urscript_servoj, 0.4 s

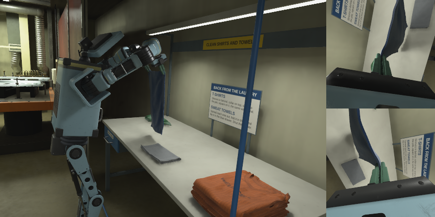R joints 133 26 -97 84 -82 83 -32, 538 -117 1338, 50 7 -86, 87 -2 50, 3. L joints 117 35 -74 86 -86 83 137, 541 130 1340, 46 -36 -81, -86 5 -51, 3. Torso joints 517. Base. Camera -291 -1533 1404, 50 84 -20, 86 -50 6
servoj([2.3284, 0.4597, -1.6916, 1.4681, -1.4384, 1.4465, -0.5575]) # right
rq_move(248) # right
servoj([2.0371, 0.6069, -1.2900, 1.5090, -1.4996, 1.4477, 2.3892]) # left
rq_move(249) # left
set_torso([0.517])
set_base([0.000, 0.000, 0.0000])

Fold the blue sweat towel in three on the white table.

servoj([2.3360, 0.4461, -1.6897, 1.4338, -1.4363, 1.4654, -0.5900]) # right
rq_move(255) # right
servoj([2.0335, 0.6095, -1.2841, 1.5024, -1.4953, 1.4381, 2.4290]) # left
rq_move(255) # left
